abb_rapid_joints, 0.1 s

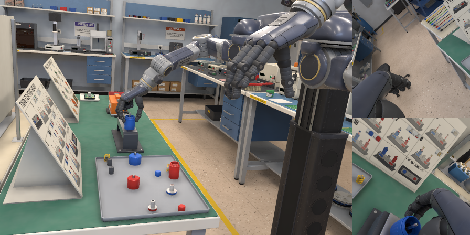R joints 76 90 -107 109 54 -47 53, 478 -318 977, 0 0 -100, 100 -6 0, 33, tips 14 22 124, 24 70 125, 6 70 125, -10 43 56, -22 42 51. L joints 94 89 -45 112 95 -97 18, 361 380 1227, 0 0 -100, -100 0 0, 96, tips 15 12 123, 21 -106 124, 4 -106 125, -13 -107 122, -28 -104 102. Torso joints 639. Base. Camera 663 867 1314, -29 -92 -26, -96 28 8
T_ROB_R: MoveAbsJ [76.0,90.0,-106.9,109.4,54.5,-47.2,53.0], vmax, fine, tool0;
T_ROB_R: g_MoveTo 32.7;
T_ROB_R: Set_thumb [14.2,22.4,123.9];
T_ROB_R: Set_index [23.8,70.2,125.4];
T_ROB_R: Set_middle [6.2,69.9,125.3];
T_ROB_R: Set_ring [-10.3,43.1,55.7];
T_ROB_R: Set_little [-21.9,41.8,50.6];
T_ROB_L: MoveAbsJ [93.8,89.2,-45.0,111.6,94.6,-96.9,18.2], vmax, fine, tool0;
T_ROB_L: g_MoveTo 96.0;
T_ROB_L: Set_thumb [15.1,12.0,123.1];
T_ROB_L: Set_index [21.1,-105.7,124.2];
T_ROB_L: Set_middle [4.0,-106.2,125.3];
T_ROB_L: Set_ring [-12.5,-106.9,121.5];
T_ROB_L: Set_little [-28.1,-104.4,102.2];
Set_torso [638.6];
Set_base [0.0,0.0,0.0];

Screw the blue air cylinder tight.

T_ROB_R: MoveAbsJ [69.1,85.5,-103.9,111.1,43.4,-69.5,81.3], vmax, fine, tool0;
T_ROB_R: g_MoveTo 18.2;
T_ROB_R: Set_thumb [15.8,34.7,121.7];
T_ROB_R: Set_index [22.7,62.5,123.9];
T_ROB_R: Set_middle [5.6,62.6,123.1];
T_ROB_R: Set_ring [-10.2,42.6,55.9];
T_ROB_R: Set_little [-21.6,41.8,50.5];
